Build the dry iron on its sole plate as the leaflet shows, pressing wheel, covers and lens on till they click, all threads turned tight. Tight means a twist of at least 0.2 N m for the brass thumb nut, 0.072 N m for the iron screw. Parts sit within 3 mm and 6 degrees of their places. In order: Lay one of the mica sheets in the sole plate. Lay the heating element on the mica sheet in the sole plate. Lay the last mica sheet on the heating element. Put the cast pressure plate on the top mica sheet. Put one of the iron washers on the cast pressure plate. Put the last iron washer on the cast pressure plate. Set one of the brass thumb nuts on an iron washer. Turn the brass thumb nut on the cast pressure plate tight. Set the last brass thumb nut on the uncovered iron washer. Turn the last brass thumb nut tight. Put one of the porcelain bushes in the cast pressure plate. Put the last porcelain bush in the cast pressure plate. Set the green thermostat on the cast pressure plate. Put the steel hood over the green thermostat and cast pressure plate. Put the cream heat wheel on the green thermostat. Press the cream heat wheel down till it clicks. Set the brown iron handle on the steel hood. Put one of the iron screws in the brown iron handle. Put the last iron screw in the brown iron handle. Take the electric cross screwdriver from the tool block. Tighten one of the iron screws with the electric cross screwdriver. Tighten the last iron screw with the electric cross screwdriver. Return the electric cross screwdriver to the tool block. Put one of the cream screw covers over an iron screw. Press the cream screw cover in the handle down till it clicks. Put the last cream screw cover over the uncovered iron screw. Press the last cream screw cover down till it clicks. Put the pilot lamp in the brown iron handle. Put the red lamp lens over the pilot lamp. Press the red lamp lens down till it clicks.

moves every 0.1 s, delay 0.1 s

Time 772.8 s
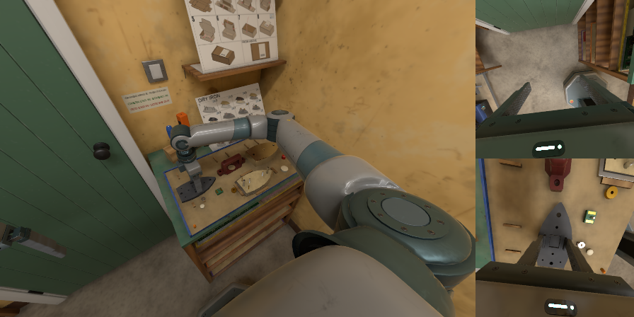C544 R453649357501600500555500416060e537580371 L366624273500600500583500556128e341567192 E466544

R511437504
R529441510
R548457517
R567476525500500500500
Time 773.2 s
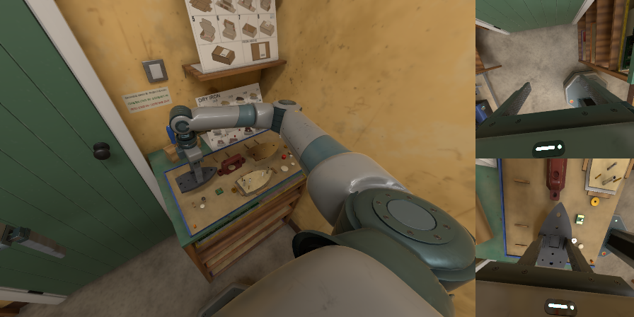C544 R459631359500600500555500416060e541571373 L366624273500600500583500556128e342567192 E466544

R577488529e576490496
R582494531e581492490
R582496530e581492485
R581496529e577490481
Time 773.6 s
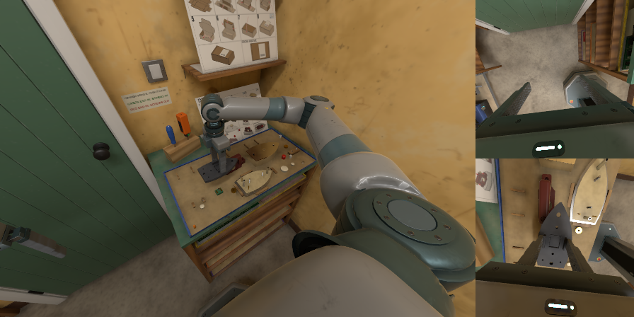C544 R483628368500600500555500416060e564568372 L366624273500600500583500556128e341567192 E466544

R578497528e573491477
R566500524e559493478
R550505518e541498482
R530510510e523501489
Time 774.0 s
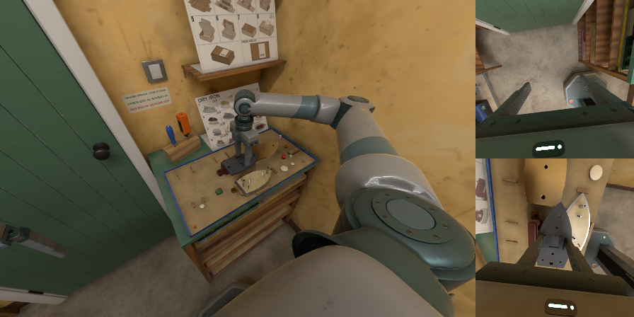C544 R507629378499600500555500416060e589565365 L366624273500600500583500556128e341567192 E466544

R514511504e509504495
R504507500e501503499
R501502499e500502500
Re498499501
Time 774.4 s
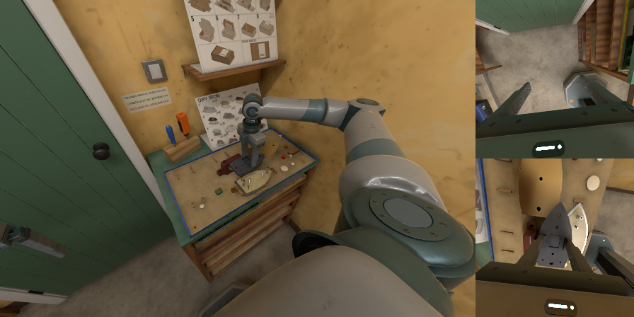C544 R512633380500600500555500416060e596566362 L366624273500600500583500556128e341567192 E466544

hold
hold
hold
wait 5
R506495490
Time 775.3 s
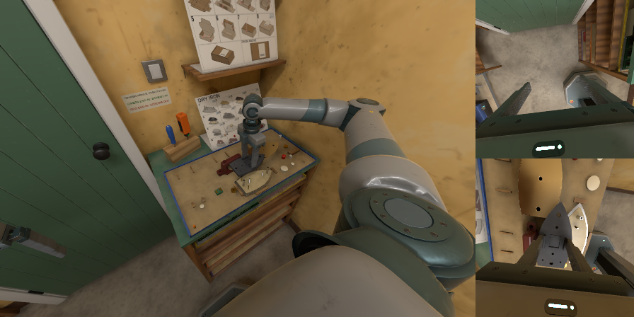C544 R513634380500600500555500416060e596565362 L366624273500600500583500556128e341567192 E466544

R512495481
R519495471
R522495467500500500500
R519496470
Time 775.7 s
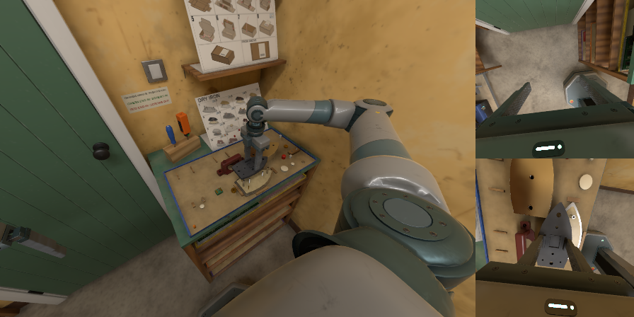C544 R517633374500600500555500416060e600565360 L366624273500600500583500556128e341567192 E466544

R514497477
R508499487
R504501494
R501502497
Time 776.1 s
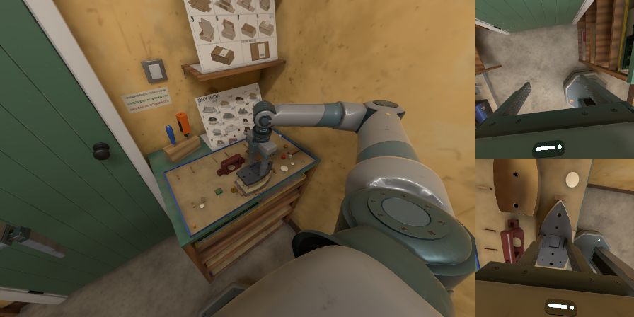C544 R521634367500600500555500416060e605565356 L366624273500600500583500556128e341567193 E466544

R500501498500500499500
R500500498
R500500498
R500500498
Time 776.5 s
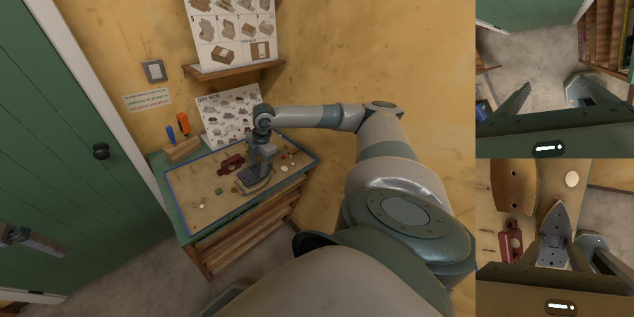C544 R521636367501600500555500416060e605565356 L366624273500600500583500556128e341567192 E466544

R501501499
hold
hold
hold
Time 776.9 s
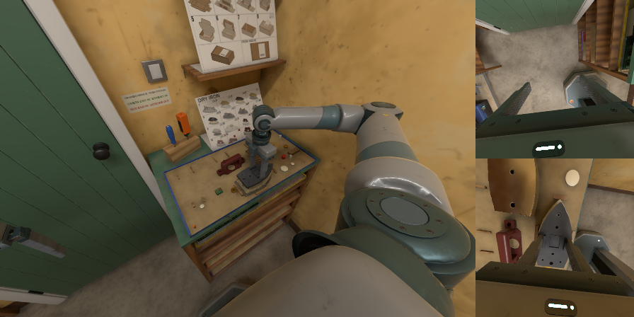C544 R521637367501600500555499416060e605566356 L366624273500600500583500556128e341567192 E466544

R501502499
R501509499
R501515499
R500517499
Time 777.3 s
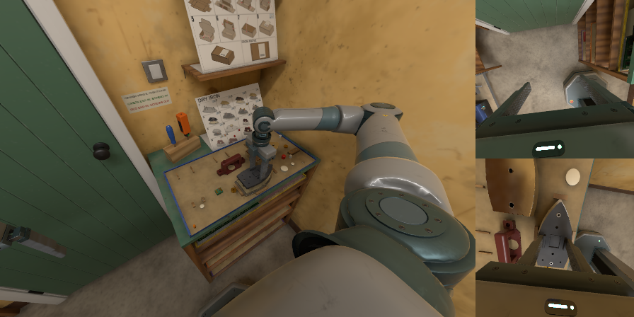C544 R521639367501600500555500416060e605566356 L366624273500600500583500556128e341567193 E466544

R500514499
R500512499500500500510
R500507498500500500509
hold
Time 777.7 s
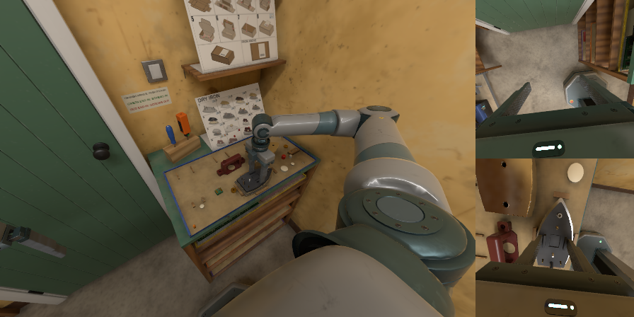C544 R521645367501600500555500416070e604569356 L366624273500600500583500556128e341567193 E466544

hold
hold
hold
hold
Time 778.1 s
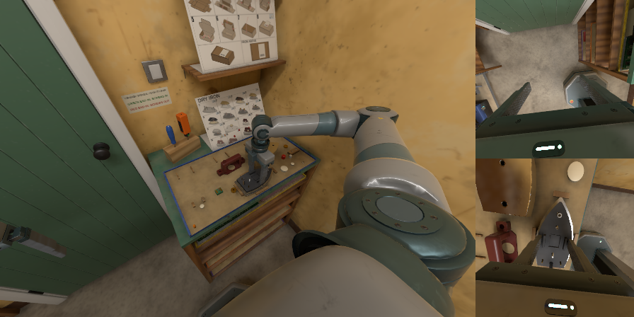C544 R521646367501600500555499416069e604569357 L366624273500600500583500556128e341567193 E466544

R501499499
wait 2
R499486499
R495474497500500500460
R476470489500497500460e480493514
R455477479500493501468
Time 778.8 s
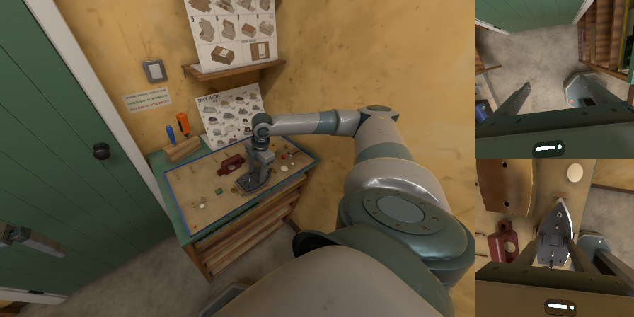C544 R521643367501600500555500416060e604568357 L366624273500600500583500556128e341567193 E466544

R435487470500489500500
R424494465500488500500
R419498463500487500500
R419499462500487501500e408512524
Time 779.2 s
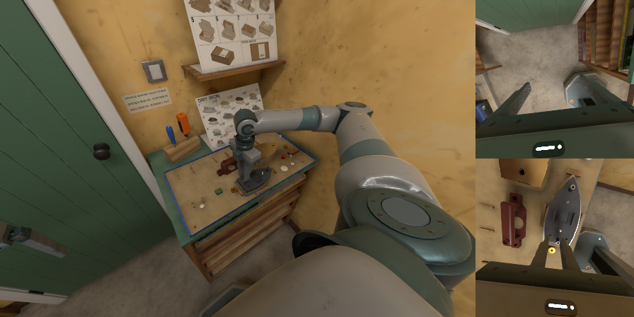C544 R503637359501600500563500422028e587570366 L366624274500600500583500556128e341567193 E466544

R420499462500487501500
R423499464500488501500
R435505470500490501500
R451511477500493501500
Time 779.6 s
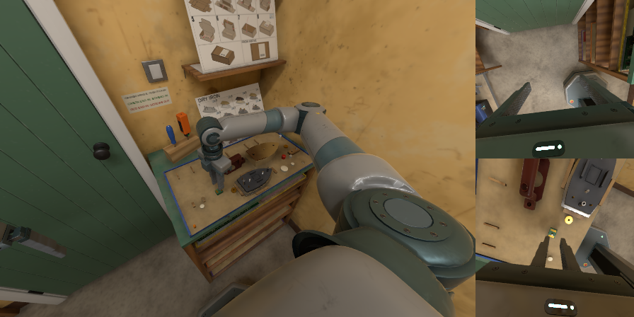C544 R476637347501600500574500432028e556573373 L366624273500600500583500556128e341567193 E466544

R472517486500496501500
R488518493
R498513498
hold
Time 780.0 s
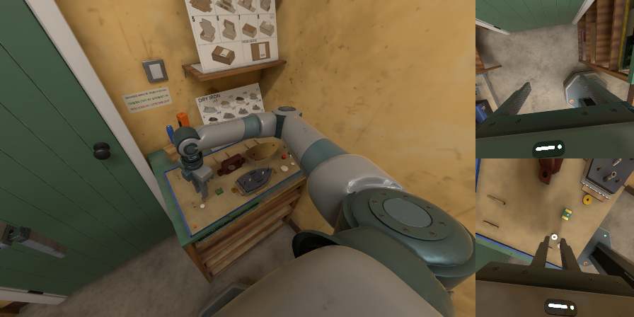C544 R463642341501600500578500437028e542577372 L366624273500600500583500556128e342567193 E466544

R501501500
hold
hold
hold
hold
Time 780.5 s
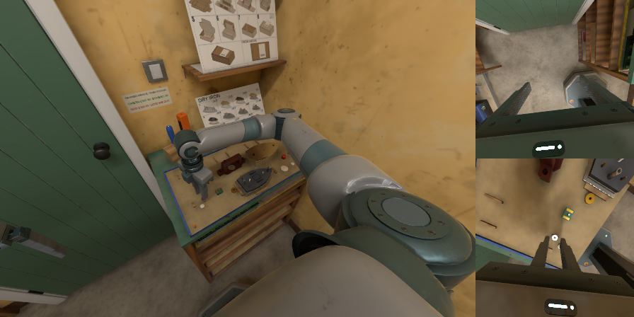C544 R463643341500600500578500437028e542579372 L366624273500600500583500556128e341567193 E466544

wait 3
R501507498500495500500
R500515498500491500500
R500521497500490500500
R500521498500493500500
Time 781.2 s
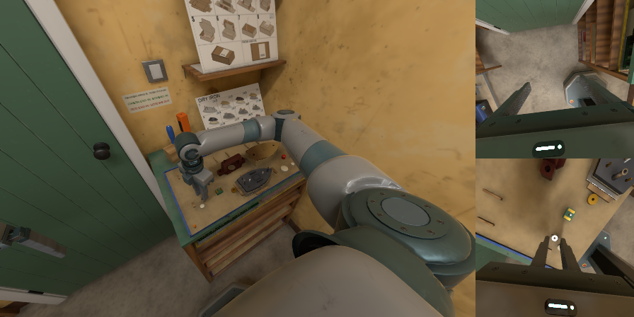C544 R463646341500600500581500442028e542580372 L366624273500600500583500556128e341567193 E466544

R501518499500496500500
R501513500
R501508500
hold
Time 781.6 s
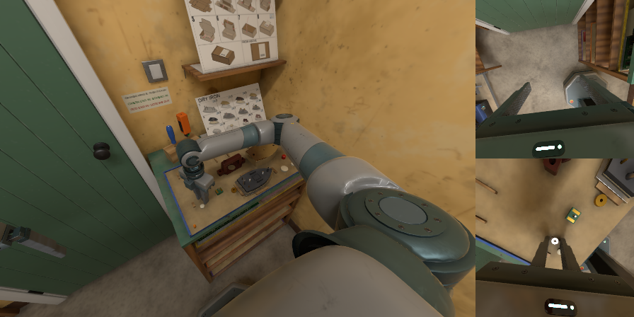C544 R463652341500600500584500446028e542583371 L366624273500600500583500556128e341567193 E466544

hold
R501500499500500500487
hold
hold
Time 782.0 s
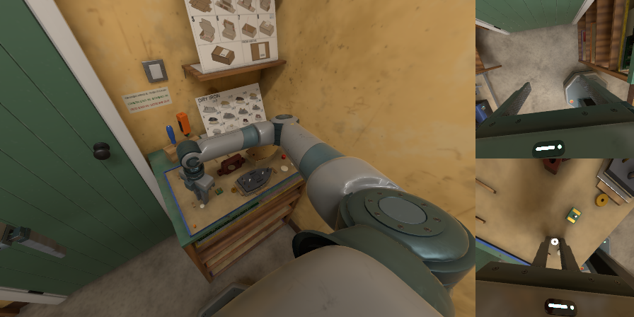C544 R463653341500600500584500446026e542583371 L366624273500600500583500556128e341567193 E466544

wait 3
R501500499500500500510
hold
R501494500
R501484500
R501476500
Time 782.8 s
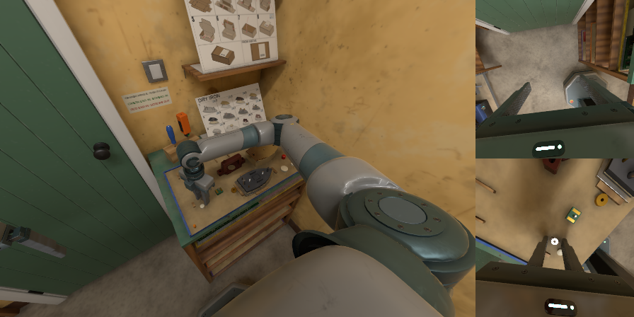C544 R463653341501600500584500446036e542583371 L366624273500600500583500556128e341567193 E466544

R501472500500500500492
R501479500
R501491500
R501501499
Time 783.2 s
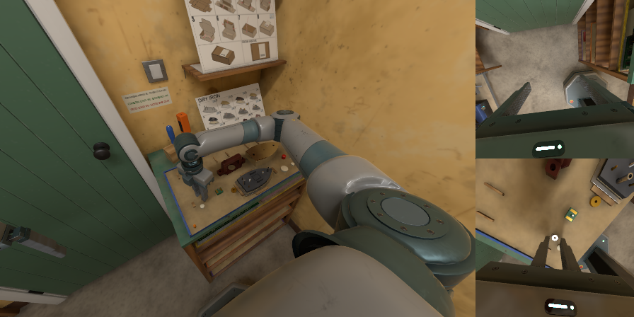C544 R462645341500600500584500446028e541579372 L366624273500600500583500556128e341567193 E466544

hold
hold
hold
hold
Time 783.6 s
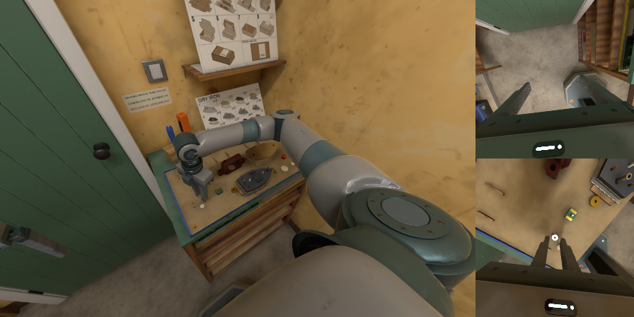C544 R462645341501600500584500446028e541579372 L366624273500600500583500556128e341567193 E466544

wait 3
R502499500
hold
R502503500
R501512500
R501519500
R501521499
R501516499500500501500
